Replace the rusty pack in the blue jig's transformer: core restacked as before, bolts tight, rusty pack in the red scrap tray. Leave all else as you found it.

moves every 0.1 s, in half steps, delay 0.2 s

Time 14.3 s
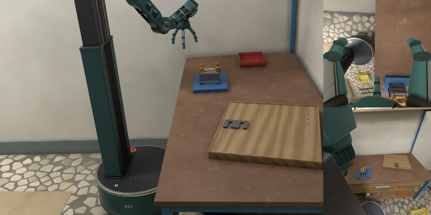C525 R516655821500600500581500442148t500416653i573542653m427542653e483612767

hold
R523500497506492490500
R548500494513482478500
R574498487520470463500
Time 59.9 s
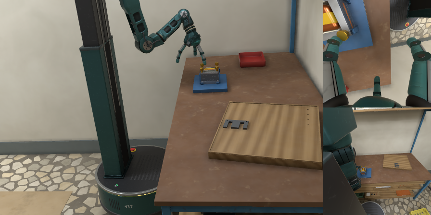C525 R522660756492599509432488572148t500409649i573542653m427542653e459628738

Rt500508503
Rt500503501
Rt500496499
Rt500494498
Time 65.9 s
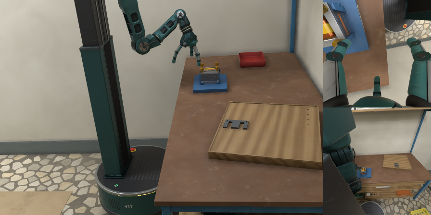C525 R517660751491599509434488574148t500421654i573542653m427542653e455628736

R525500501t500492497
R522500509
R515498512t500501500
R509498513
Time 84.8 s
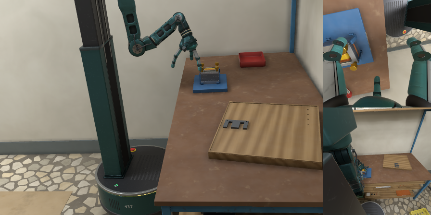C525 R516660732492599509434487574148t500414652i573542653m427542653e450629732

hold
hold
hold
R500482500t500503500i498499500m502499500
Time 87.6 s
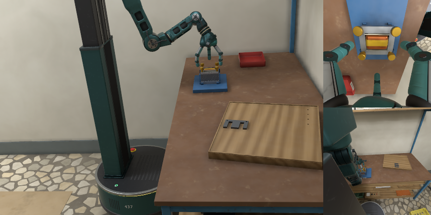C525 R544662735500600500421500561122t500431652i560535653m440535653e468625736

R502530499
R500522500
R500512500
hold
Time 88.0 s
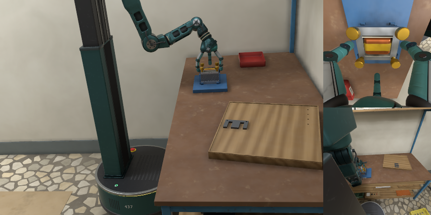C525 R545669735500600500421500562122t500431652i560535653m440535653e467626735

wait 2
R500502500t500507500i496498500m504498500
Rt500513500i492495500m508495500
R500502500t500512500i491495500m509495500
Rt500504500i497498500m509495500
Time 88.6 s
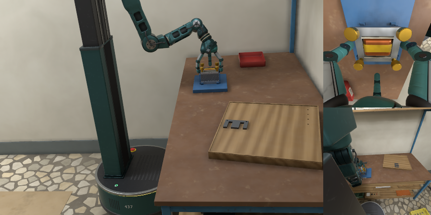C525 R545670735500600500421500562117t500435653i558534653m442534653e467626735

Rt500494500i502501500m509495500
Rt500501501i491495501
Rt500518500i472484498m523487497
Rt500534496i455474490m537479489
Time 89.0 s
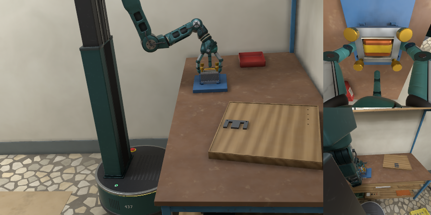C525 R545670735500600500421500562106t500436653i557533653m453527653e467626735

Rt500537494i452473487m537479486
Rt500541492i448470481m528484485
Rt500544490m512493494
Rt500540492i451471484m503498501
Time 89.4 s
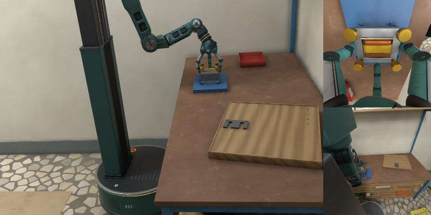C525 R545670735500600500421500562075t500440653i553531653m487508644e467626735

Rt500537493i454473486m499500502
Rt500535494i457474488m497502503
R501498502t500532495i459475490m496503503
R501492502t500531495i461476490m495503503
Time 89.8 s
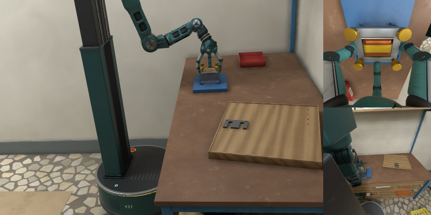C525 R545669735500600500421500562074t500440653i553531653m487507644e467626735

R501488502t500530496i462476491m498501501
R500486500i462477491m500500499
R500488500t500529496i463477492
hold
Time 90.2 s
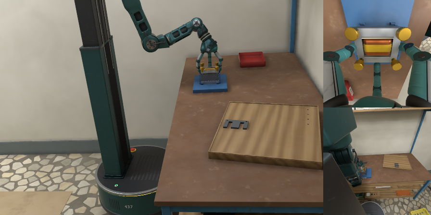C525 R545668735500600500421500562078t500440652i553531653m483510647e467626735

Rt500530496i462477491
Rt500532496i461476491m501499500
Rt500532495i460476490m502499500
hold
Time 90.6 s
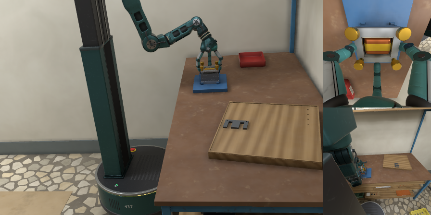C525 R545667735500600500421500562077t500440652i553531653m484509646e467626735

hold
R500480500t500531496i461476491m499500500
R500460500t500530496i462477491
R500448500
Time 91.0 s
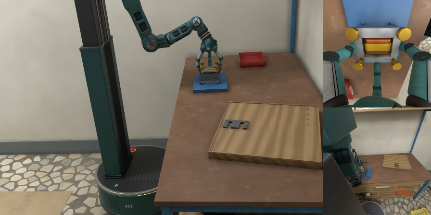C525 R545666735500600500421500562076t500440652i553531653m485509646e468626735

R499444498
R498442492500502500500i462477491m499500500
R495444480500504500500
R487464448498508501500
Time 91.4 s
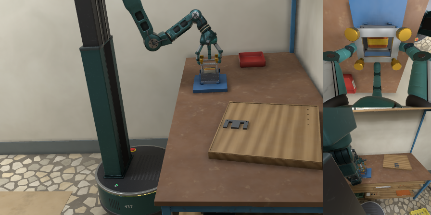C525 R545654734501600500422501562077t500440652i554531653m484509646e471625736

R480488416499514503500
R475510401499516503500t500531496i461476491m501499500
R475522401498516501500
R475526401497516499500
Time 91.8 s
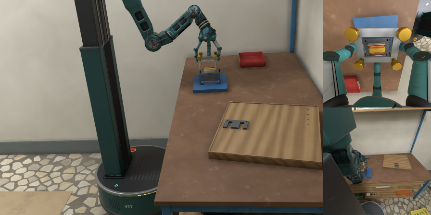C525 R541651719500600500427500569077t500440652i554531653m483510646e470625731

R474528403498516501500
R477528404498516501500
R477528404498516501500
R476528403496516500500t500530496i462477491
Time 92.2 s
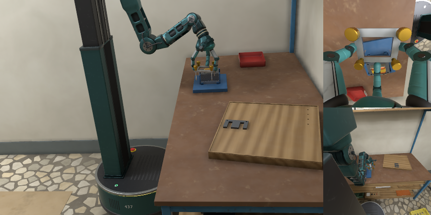C525 R536657698500600500436500577077t500440652i554531653m484509646e466626726

R476528403496516500500
R476528403498516501500m499500500
R477526404498516501500
R478526403496516500500
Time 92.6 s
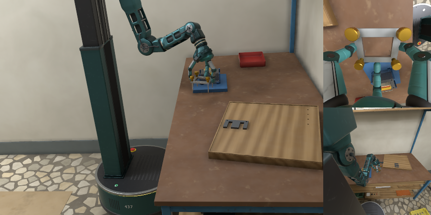C525 R530664677499600500445500584077t500440652i554531653m484509646e465626721

R478526403496516500500
R477526404497516499500
R477526406497516499500
R482528424496512502500
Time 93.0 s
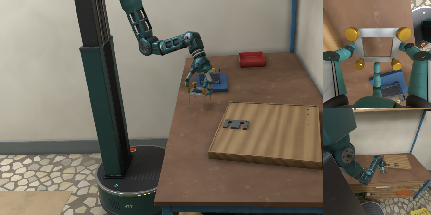C525 R525670656499600499456500590077t500440652i554531653m484509646e467624714

R488530445496510502500
R494528470
R496524488
R495516494
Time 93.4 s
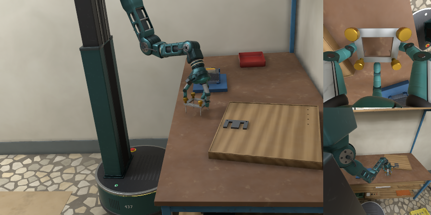C525 R522677644498600499463501593077t500440652i554531653m484509646e469622707

R491510491
R489508487
R489508487
R494506492
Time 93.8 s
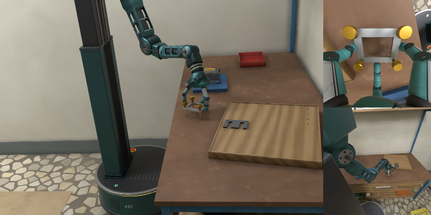C525 R520680642498600498463501593077t500440652i554531653m484509646e469622707

hold
Rt500529496i462479492
Ri463479492m499501500
R500502500m499501501
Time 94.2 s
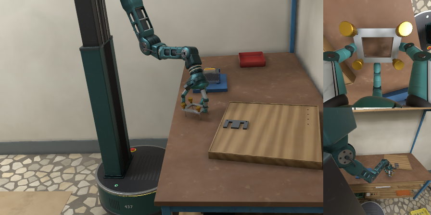C525 R520680641498600498463501593077t500440652i553531652m484509646e469621706

Rt500504501i491495501m495503505
Rt500483498i510506500m481511506
Rt500480497i511507499m480511505
Rt500477495i513508498m480512504
Rt500491499i505503499m479512501
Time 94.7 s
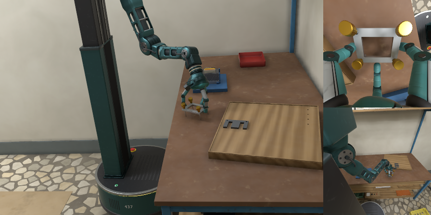C525 R520681641498600498463501593093t500432652i557533653m473516651e469622706

Rt500504502i499499500m479512499
Rt500511504i496498501m481511499
Rt500510502
hold
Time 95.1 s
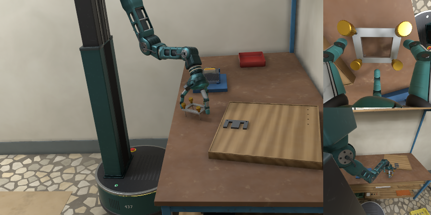C525 R520681641498600498463501593126t500421651i564537652m448530653e469622706

hold
hold
R500478500t500502500i498499500m501500499
R501456502t500506501i493496501m506497501
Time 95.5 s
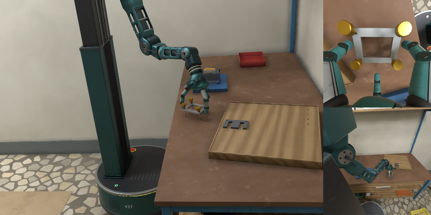C525 R520681641498600498463501593126t500429652i562536652m439535653e469622706

R502442504t500502500i498499500m500500499
R504440512500498500500m499500500
R513452543502492499500t500498500
R521468577503488501500
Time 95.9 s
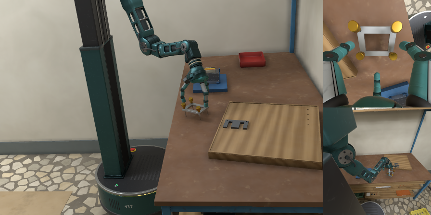C525 R520670642499600497462502593120t500432652i559534653m441534653e469622707

R524480597501484502500
R525488604500482500500
R526492605502482499500
R527492603503484501500
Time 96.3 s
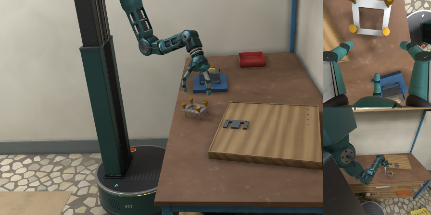C525 R525664661499600497452502588122t500430653i560534652m440535653e466625716

R530492604503484501500
R530492604502484499500
R528492605504482498500
R526492605504482500500
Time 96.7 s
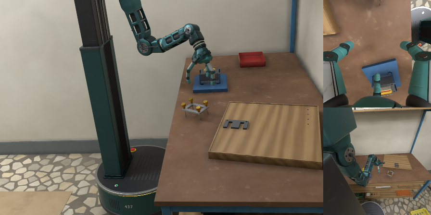C525 R531663683499600498442501581122t500430653i560534652m440535653e464626723

R528492605503484501500
R528494605502484499500
R527498603502482499500
R527502603503482501500
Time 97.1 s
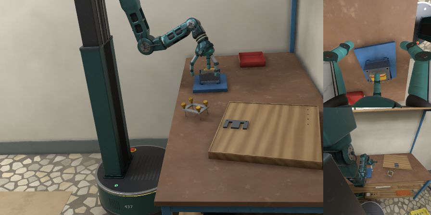C525 R537661706500600499432501573122t500430653i560534652m440535653e464627729

R527504598503484501500
R524506589502486499500
R518508567502488499500
R511506544502492499500
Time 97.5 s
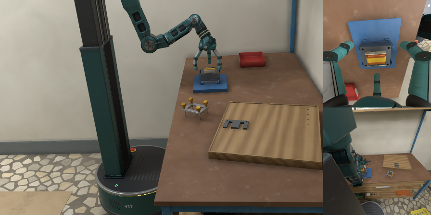C525 R543662727500600499424500564122t500430653i560534652m440535653e467626733

R505502520
hold
hold
hold
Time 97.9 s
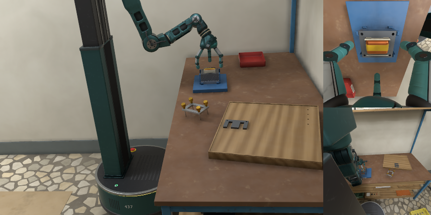C525 R544663732500600499421500562122t500430653i560534652m440535653e468626735

R500500500
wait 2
R500516500
R500532500
R498536501
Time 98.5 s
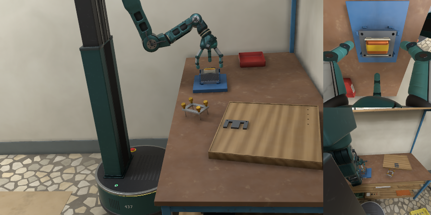C525 R544663732500600500421500562122t500430653i560534652m440535653e468626735

R498528501
R498516501
hold
hold
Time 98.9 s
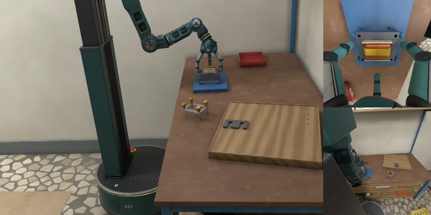C525 R544670733500600500421500562122t500430653i560534652m440535653e466626735

R500500500
Rt500505500i497499500m502499500
R500502500t500510500i493496500m507496500
Rt500513500i489494500m510494500
R500502500t500509500i491495500m510494500
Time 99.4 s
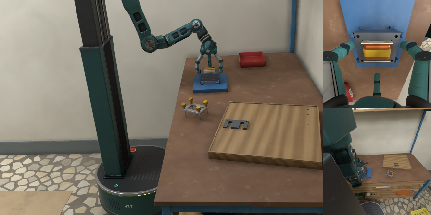C525 R544670733500600500421500562115t500435653i557533652m442533653e466626735

Rt500498500i497498500m501500500
Rt500502501i493496501m503499501
Rt500506501i488493501m506497501
Ri489494501
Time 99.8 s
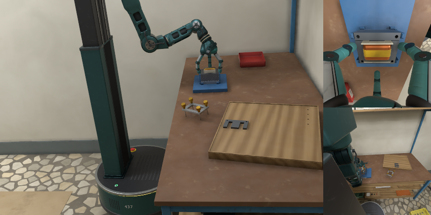C525 R544670733500600500421500562107t500436653i554531652m449529653e466626735

Rt500513500i485491500m510494499
R503500510
R505500518
R504502525
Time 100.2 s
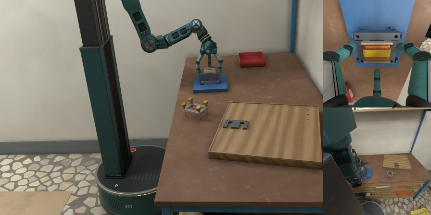C525 R544670733500600500421500562097t500438653i553531653m459524653e466626735

R504502525
R504502521
R503502519
hold
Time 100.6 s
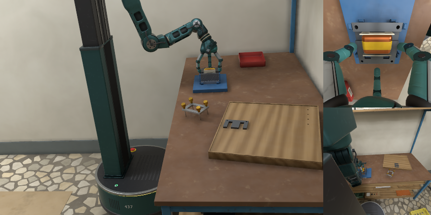C525 R545670738500600499421501562096t500438653i553531653m461523652e467626736

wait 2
R501500502t500506500i493495500
Rt500501500i500500501
R500500500t500499500i501500500m499501500
Rt500498500i501501500m498501500
Rt500498500i501501500m497502500
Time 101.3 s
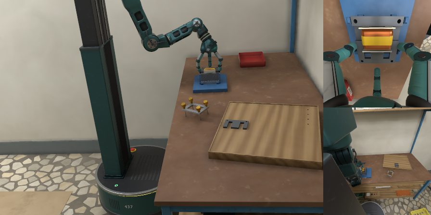C525 R545670739500600500421500562099t500436653i555532653m460523652e468626737

Rt500497500i502501500m497502500
Rt500493500i507504500m489506500
Rt500492500i508505500m482510500
Rt500496500i505503500m484509500
Rt500501500i501500500
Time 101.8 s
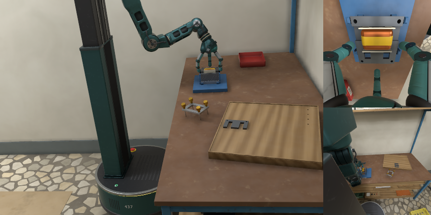C525 R545670739500600500421500562116t500429653i561535653m450529653e468626737

Ri498499500
R500490500i498499500
R500476500i498499500
R504472512
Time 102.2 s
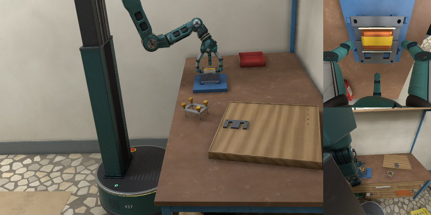C525 R545669739500600500421500562123t500430653i561535653m441534653e468626737

R505478531
R505490540
R505502536
R505508522
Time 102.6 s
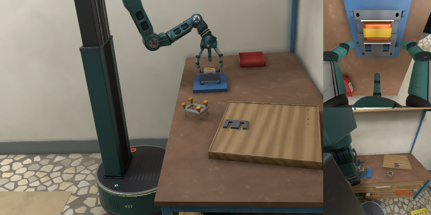C525 R546665744500600500421500562122t500430653i560535653m441534653e470625739

hold
R501502502
R500500500
hold
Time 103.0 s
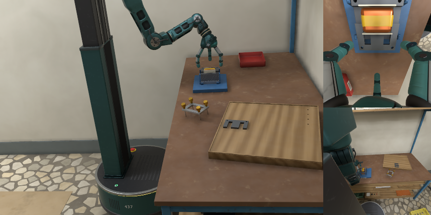C525 R546666747500600500421500562122t500430653i560535653m441534653e471624740

hold
R500512500
R500522500
R499524498
R500518500
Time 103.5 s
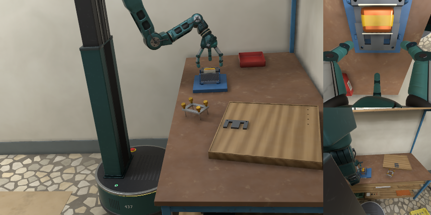C525 R546668748500600500421500562122t500430653i560535653m441534653e471625740

R500512500
hold
hold
hold
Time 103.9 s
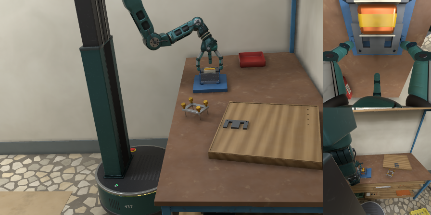C525 R546671748500600500421500562122t500430653i560535653m441534653e470625739

Rt500505500i496498500m505497500
R500502500t500511500i491495500m510495500
Rt500511500i490494500m510494500
Rt500508500i490494500m510494500
Rt500501500i493496500
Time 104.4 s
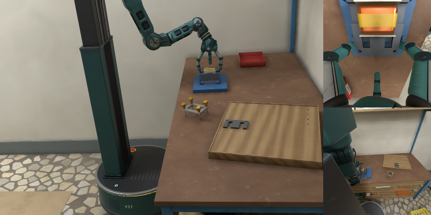C525 R546671747500600500421500562107t500437653i555532653m448530652e470625739

Rt500516500i474485498m523487497
Rt500532496i457475490m537479489
Rt500537495i453473487m538478486
Rt500541493i449470481m529483485
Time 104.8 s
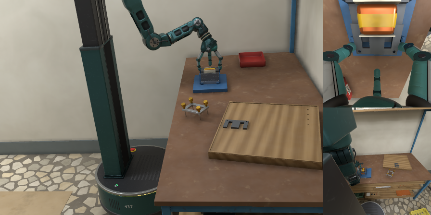C525 R546671747500600500421500562088t500438653i552530653m471517650e470625739

Rt500545490m513493494
Rt500539493i454473486m497501504
Rt500533495i460476490m487508510
Rt500527498i466480494m482510510
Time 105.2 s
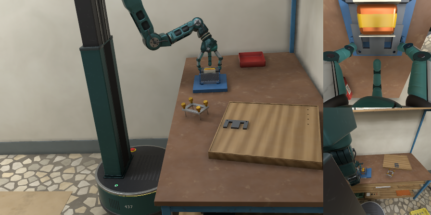C525 R546671747500600500421500562067t500439652i552530652m496502639e470625739

Rt500523498i471482495m484509506
Rt500521499i473484496m489506503
Rt500523498i470482495m497502500
R501500506t500529497i462477492m508496497
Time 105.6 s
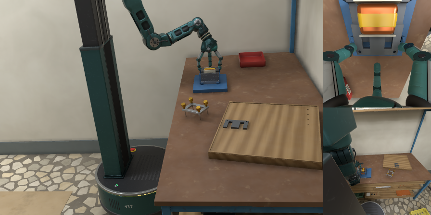C525 R546671748500600500421500562082t500439652i553531652m477513649e470625739

R501500511t500535495i455473488m515491493
R501498515t500537494i454472487m515492493
R502498517t500535494i455473487m507496496
R504498516t500532496i459476490m497502502
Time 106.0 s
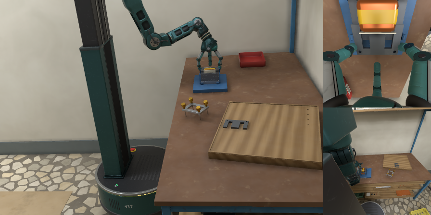C525 R547671749500600500421500562073t500440652i553531652m488507644e471624740

R503498514t500528497i463478492m491505505
R503498514t500525498i466480494m489506506
R501498515t500524498i468481495m491505504
R501498515i468481495m496503501
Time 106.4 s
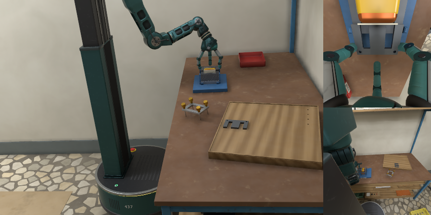C525 R547671753500600500421500562077t500440652i553531652m483510647e472624741

R502498517t500526498i466479494m501500499
R504496521t500529497i462477492m506497497
R503496528500498500500t500531496i460476490m507496496
R499506543500494500500t500532496i459476490
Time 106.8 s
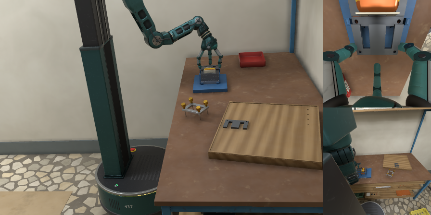C525 R548671756500600500421500562079t500440652i553531652m481511647e473623743

R494518559500488500500t500531496i460476490m502499499
R489528577500482500500t500530496i461477491m499501501
R489534589500480500500t500529497i463478492m497502502
R489536595500480500500t500528497i464478493m496502502
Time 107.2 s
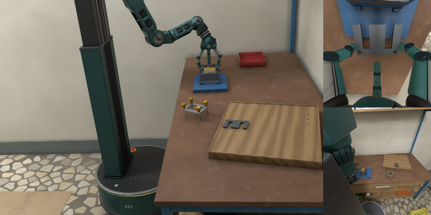C525 R547675769500600500417500555076t500440652i553531652m485508645e474622747

R490534592500480500500t500527497i464479493
R491532581500482500500
R491532567502486499500t500528497i463478492m501500500
R494528541502492499500t500530496i461477491m503498499
